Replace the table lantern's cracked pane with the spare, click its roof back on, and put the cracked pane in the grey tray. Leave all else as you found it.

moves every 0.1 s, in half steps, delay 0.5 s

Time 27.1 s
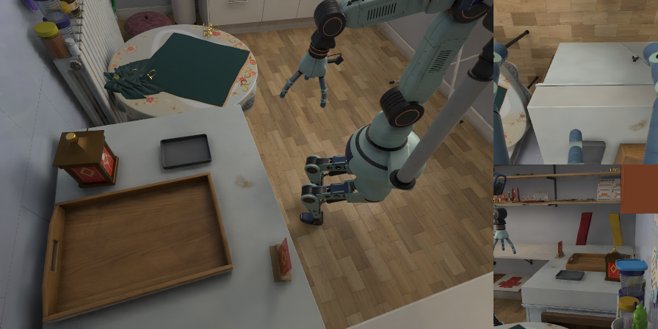C558 R563649429499600500475500403142t500418647i571541647m429541647e648568433

hold
R500496500
R500486500e500488500
R500474500e502472499
R500462500e502462499
R500454500e502462499
R500450500e502462499
R498454501e502460499
R498460501e499460498
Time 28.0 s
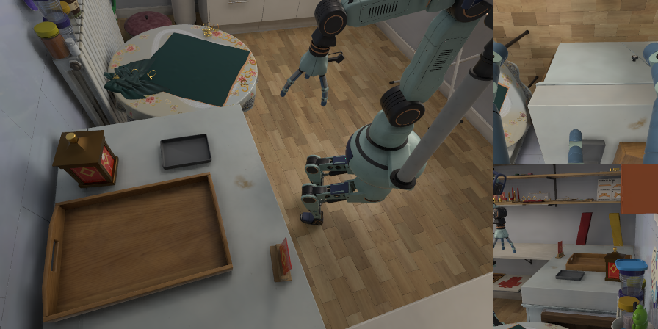C558 R563646429499600500475500403142t500418647i571541647m429541647e648567433

R497460500e500460500
R499458498e500460500
R500458500e502458499
R498458501e502456499
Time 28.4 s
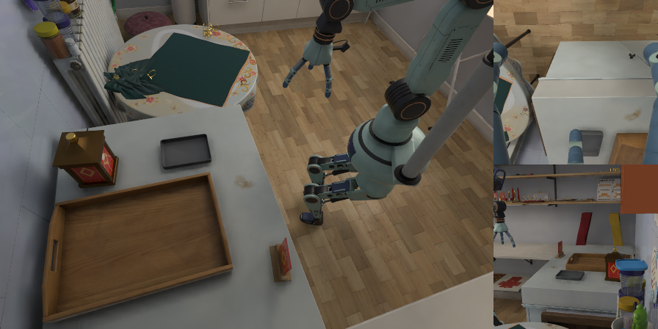C558 R563636429499600500475500403142t500418647i571541647m429541647e648559432

R498456501e502456499
R500460500501500502500e502456499
R500460500e502454499
R500460500e499454498
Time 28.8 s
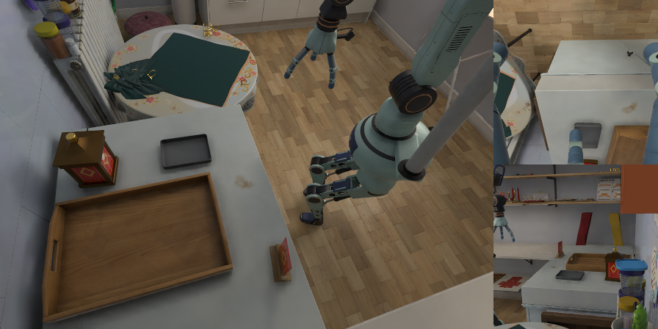C558 R563627429499600500475500403142t500418647i571541647m429541647e648550432

R498460501e497454500
R500472500499500498500e496454498
R502484499e493462498
R502498499
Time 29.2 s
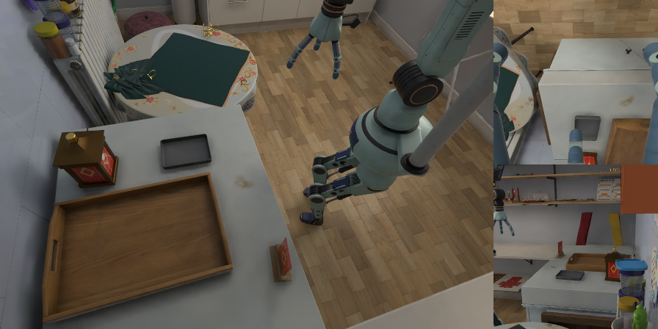C558 R563618429499600501475500403142t500418647i571541647m429541647e648540432

hold
hold
R504494499500500500500
hold
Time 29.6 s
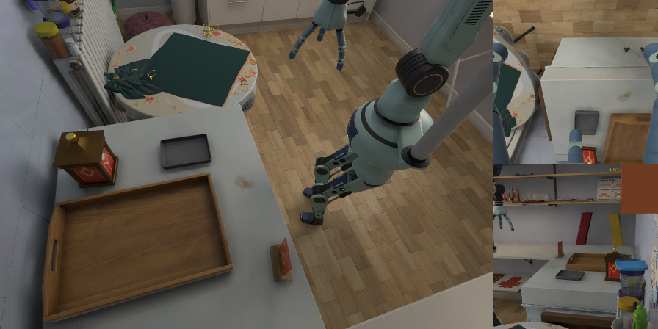C558 R563610429499600500475500403142t500418647i571541647m429541647e648530432

B501500501
B508501509
B518504522
B530507536
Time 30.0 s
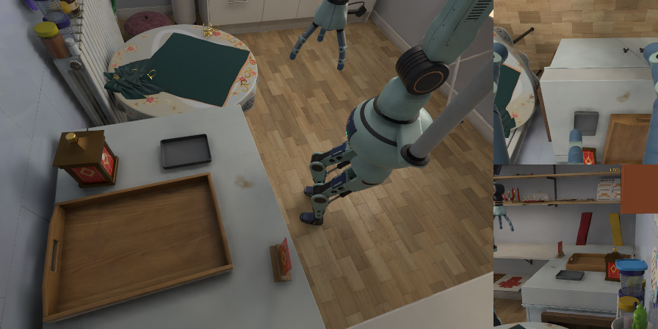C558 R564611429499600500475500403142t500418647i571541647m429541647e647528432

B542510549
B550512559
B556514567
B559515571
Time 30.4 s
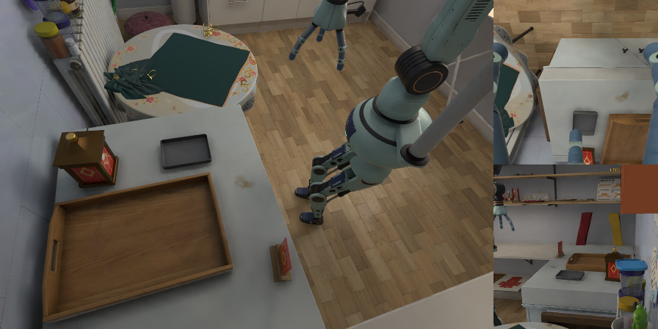C558 R562610427499600500477500403142t500418647i571541647m429541647e646528432

B560516572
B558515570
R502498499 B555514566
B548512557
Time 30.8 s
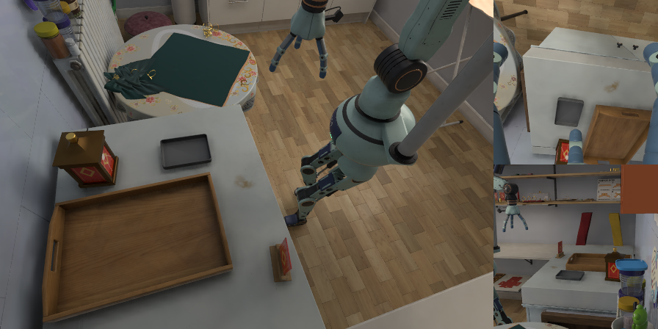C558 R540611411500600500495500400142t500418647i571541647m429541647e622528430

B540510548
B529507535
B517504521
hold
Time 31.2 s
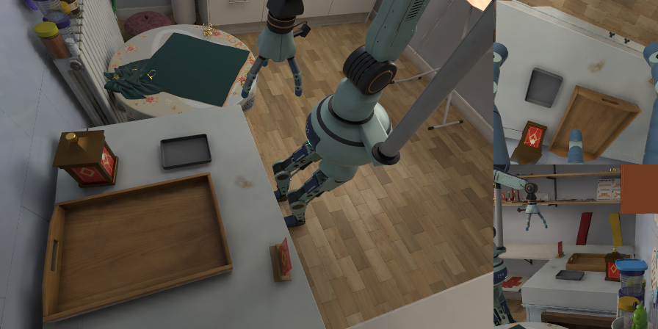C558 R520611387500600500517500401142t500418647i571541647m429541647e596528423

hold
hold
hold
hold
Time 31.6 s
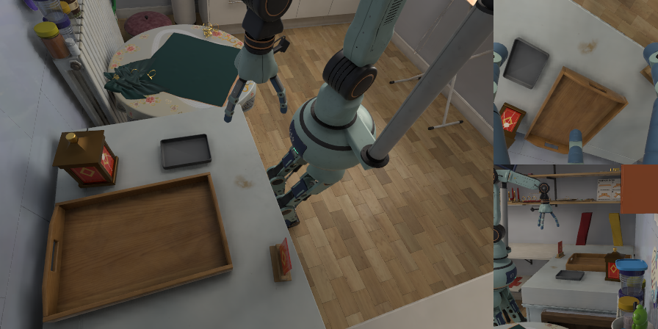C558 R512611372500600500528500404142t500418647i571541647m429541647e583528417

hold
hold
R490502501498504501500t500502500i498499500m502499500
R476504500497510503500t500512500i490494500m510494500
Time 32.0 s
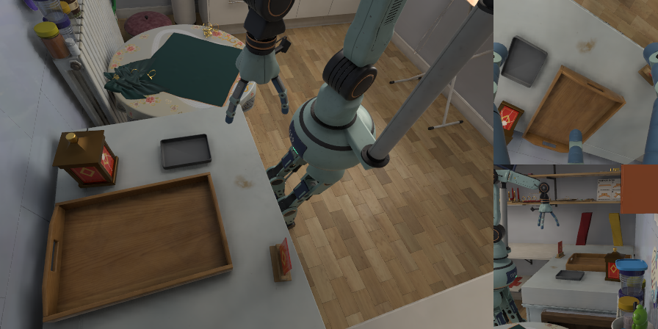C558 R513610372500600500528500404142t500418647i571541647m429541647e584528417

R458506497494518502500i490494500m510494500
R444510496491526505500t500510499i491495499m509495499
R432512495490530506500t500507499i491495499m509495499
R425512496488532508500t500505500i490495500m510495500
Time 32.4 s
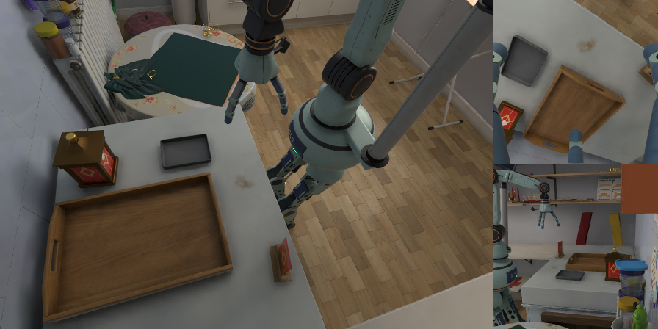C558 R512610372500600500527500404142t500418647i571541647m429541647e584528417

R422514496488534508500t500505500i489494500m511494500
R422514496488534508500t500506500i489494500m511494500
R424512495488534508500t500508500i490494500m510494500
R422512496487534509500t500508500i490494500m510494500
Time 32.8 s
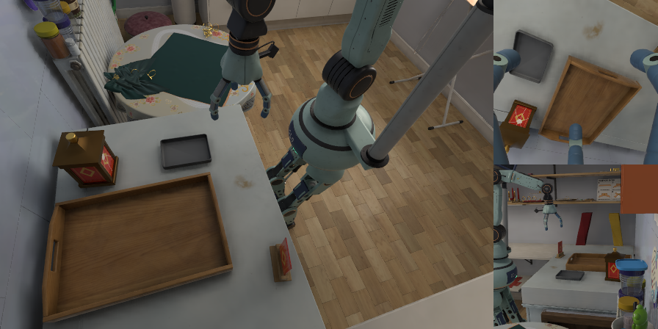C558 R500612371496600494509494401117t500433646i557533647m443533647e577529413

R422514496487534509500t500509500i490494500m510494500
R424514495488534508500t500509500i490494500m510494500
R424514495489534509500t500509500i490494500m510494500
R423514493489534509500t500512500i490494500m510494500
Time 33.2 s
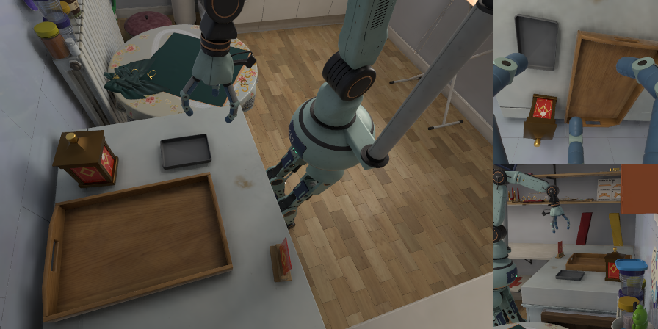C558 R483615370489599487484485402092t500440646i544526646m456526647e567531410

R424514495488534508500t500512500i496497500m504497500
R422514496487536509500t500512500i496498500m504498500
R423514493487534509500t500502500
R424512492488534508500t500508498i486492496m514492496
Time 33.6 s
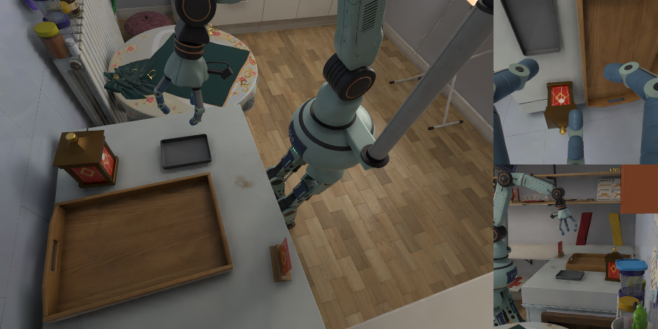C558 R465618369480596482461475411067t500452646i533519647m467519647e557534407

R423514493488534508500t500505500i499500500m501500500
R424514495488534508500t500504501
R424514495487534509500t500501501
R423514493488534511500
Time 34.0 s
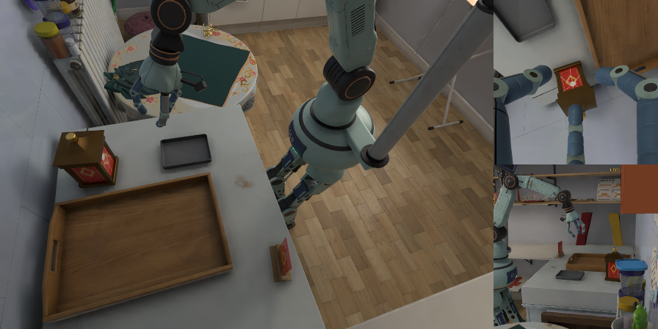C558 R448621368470593480441465427048t500465647i527515647m473515647e546539405

R423514493489534509500
R423516493488534508500i501500500m499500500
R421520495488530508500
R421524495492524507500
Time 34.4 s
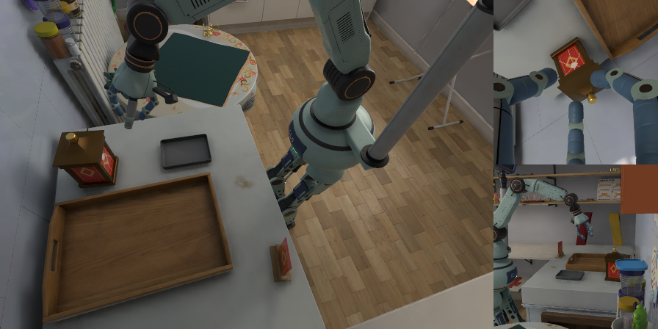C558 R433623366462590481428458445042t500469647i524514646m476514646e539544403

R423530493495514504500
R427534492
R445528495500502503500
R465520496
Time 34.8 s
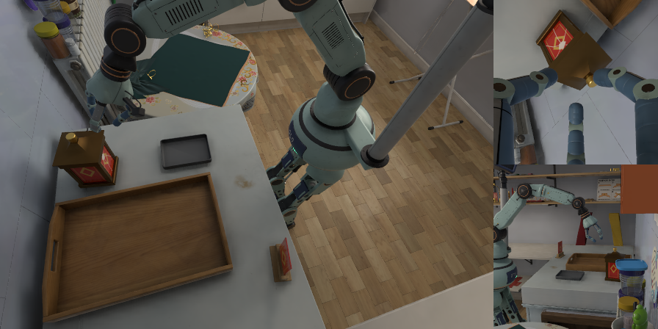C558 R416627365453587484420450468044t500470647i526515647m474515647e528552399

R485508498
hold
hold
hold
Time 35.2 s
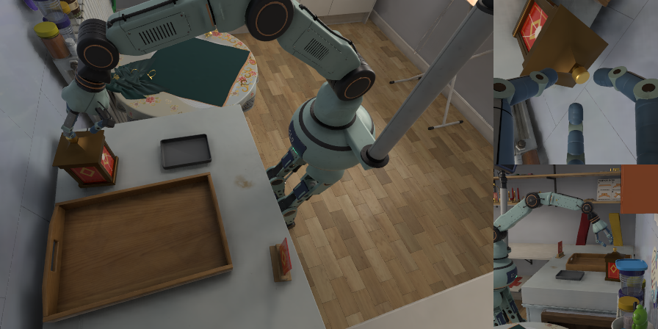C558 R400633364450585486418448477044t500470647i526515647m474515647e515567396

R494508500t500505500i496497500m504498500
R489516499
R485522498t500505500i496498500m504498500
R485524498t500505499i493496498m507496498
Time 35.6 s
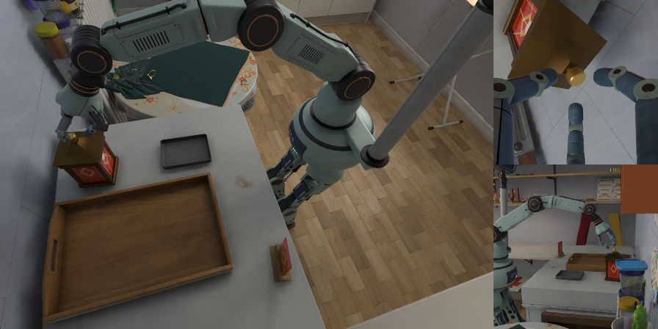C558 R396635364449585486418447477044t500470647i526515647m474515647e511573396

R486522496500500497500t500504500i496498500m504498500
R489518496t500505500i496498500m503498500
R493512498i497499501m502498501
R497504500t500505500i496498500m503498500
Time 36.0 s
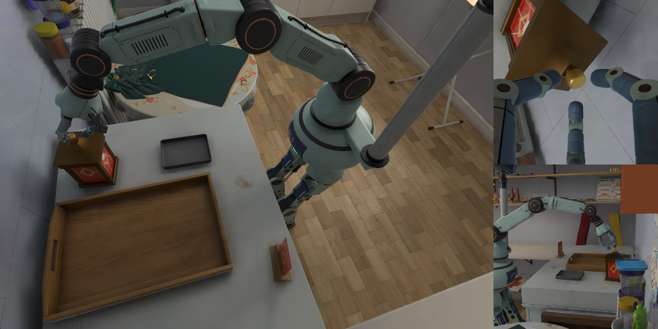C558 R394638364449585486418447477036t500474647i522513647m477513647e509576395

Rt500505500i496498500m504498500
Rt500505500i500499500m502499500
Rt500507500m500500499
Rt500508499
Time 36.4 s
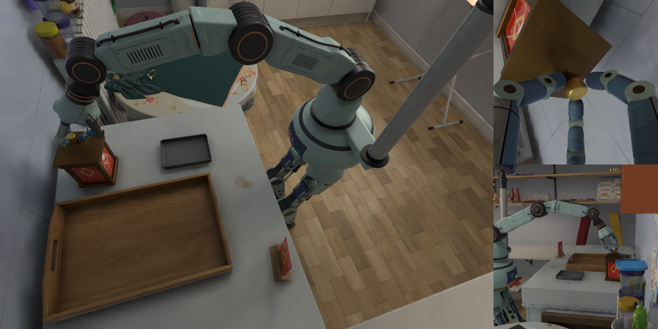C558 R392641363450586486417448477026t500479646i518510646m482511646e507581395

Rt500509495i489494495m511494495
R494500500t500517490i478488487m522487488
R494494500t500524485i470483479m530483480
R494486500i471486480
R497478500
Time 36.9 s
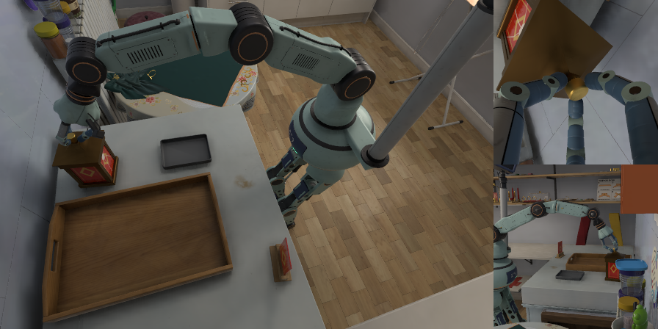C558 R393641363450586486417449477023t500482649i517510647m482510647e507582395

R497466500
R500458500i471486480
R500458500
R500468500
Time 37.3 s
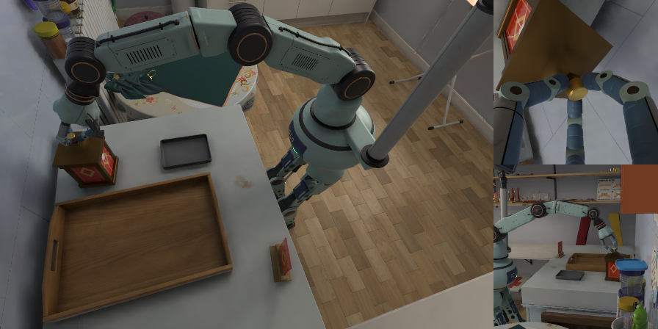C558 R392641363451586486417449477018t500483647i515507646m484508646e507582395

R500484500
hold
hold
R508498512
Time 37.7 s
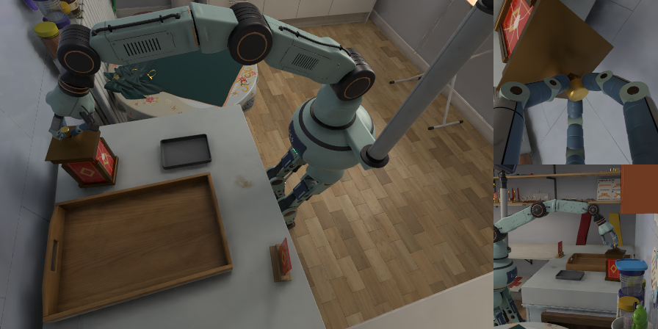C558 R392634363450586486417448477018t500484646i515508646m484508646e507582395

R515498527500502500500i470487480m529486481
R527496546500506500500
R538498562500508500500
R547498576500510500500
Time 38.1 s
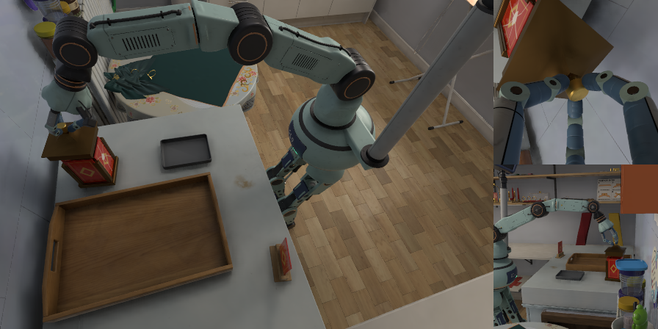C558 R392631363450586486418448477018t500484646i515508646m484508646e507582395

R551498583502512499500
R551502586502512499500
R549510584500512497500
R546532574500510497500
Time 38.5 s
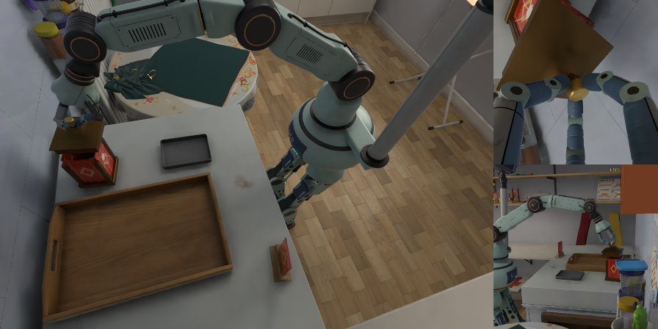C558 R397631372449585488417448480018t500484646i515508646m484508646e513569399

R537556561502508499500
R522578537
R509592516t500522487i470488479m530487480
R502600506
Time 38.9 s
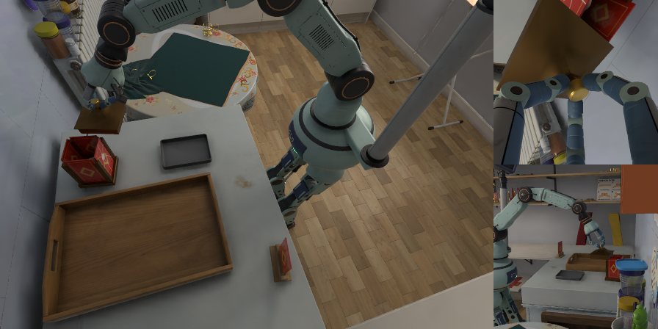C558 R407632388448585492416448487018t500484646i515508646m484508646e521558405

R501594502
R502580499
R502564499
R503544500
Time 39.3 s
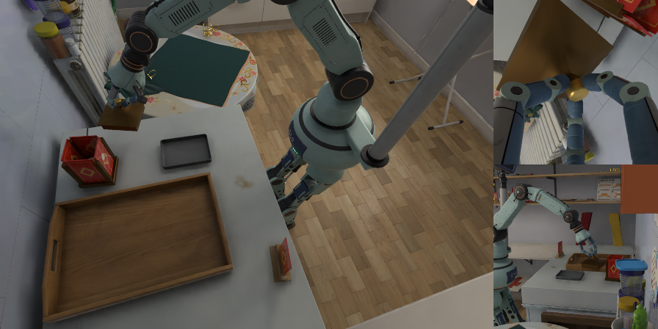C558 R413645400449586494415448490018t500484646i515508646m484509646e524554410

R503528500t500516492i477490486m523490487
R500520500t500506497i491497496m509496496
R500516500t500499500i501500500m499500500
Rt500497500i502501500m498501500
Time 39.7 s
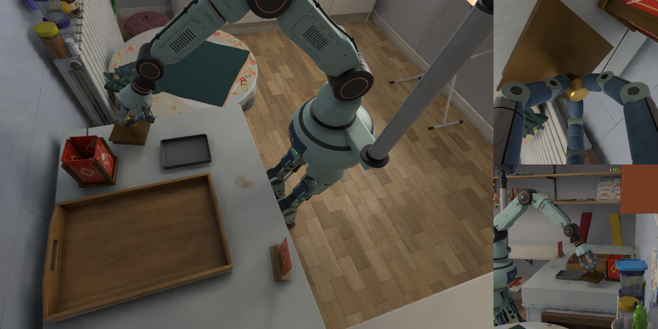C558 R413667400449586495415449490018t500484646i515509646m484509646e516563409

Rt500495500i504502500m496502500
Rt500487500i510506500m490506500
Rt500489500i509506500
Ri506504500m495504500
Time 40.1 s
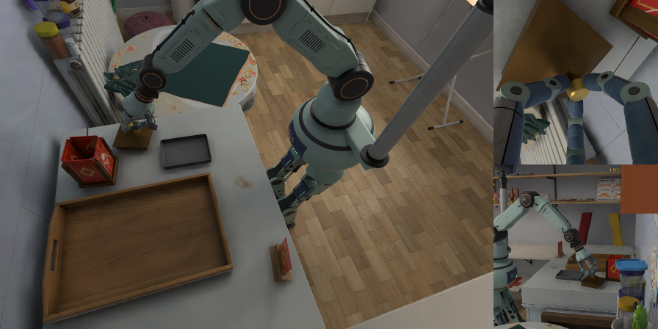C558 R413672400449586495415449490020t500484646i516509646m483509646e514565409

Rm499501500
R500496500
R500486500
R500470500500500497500
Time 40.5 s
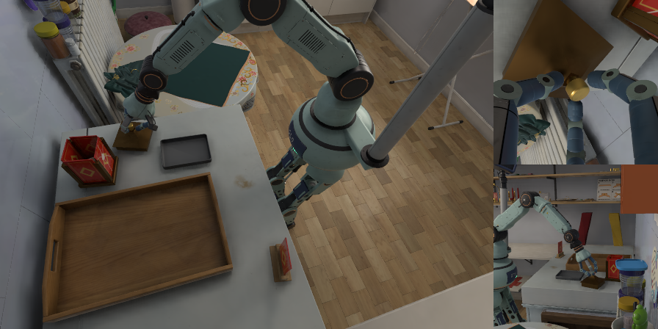C558 R413672400449586495415449490036t500474646i522512647m477513646e514566409

R500448500500500494500
R497426497500498494500t500505500i495497500m505497500
R494414484500498494500t500502500i497499499m502499499
R488414465501498492500t500509497i488493495m512493495
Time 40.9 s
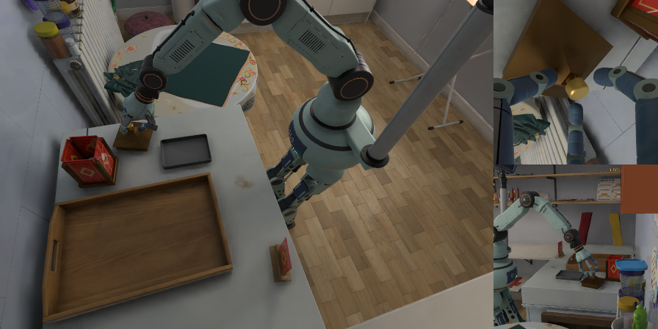C558 R413671400449586495415449490044t500470646i526515647m474515646e514566409

R480434441502496490500t500504500i496498500m504498500
R472458419501496492500
R467480407501498492500t500501502i500500503m500500503
R468494406502498493500t500503501i498499501m502499501
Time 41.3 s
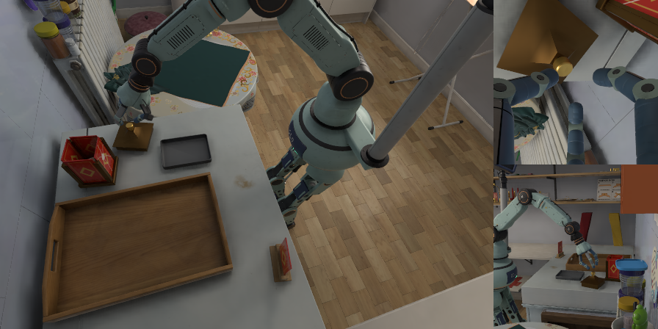C558 R413659399452587494413451490040t500472646i524514647m476514647e517561409

R471500412500498494500t500507497i490494496m510494496
R475500426500498497500t500501499i498499499m501499499
R482500446500498497500t500500501i501501501m499501501
R487500466i504502502m496502502
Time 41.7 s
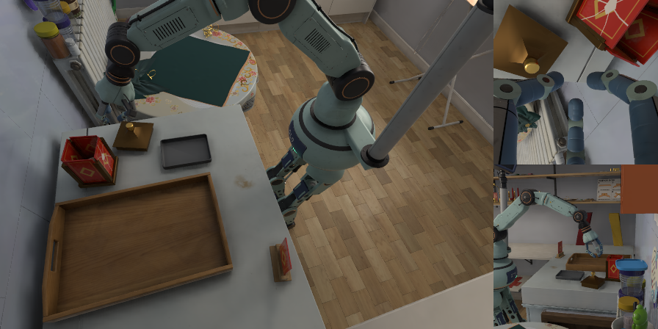C558 R408645383459591494410458487029t500477646i519511646m481511646e515565402

R493500485t500500501
R497500497
R500500500
hold
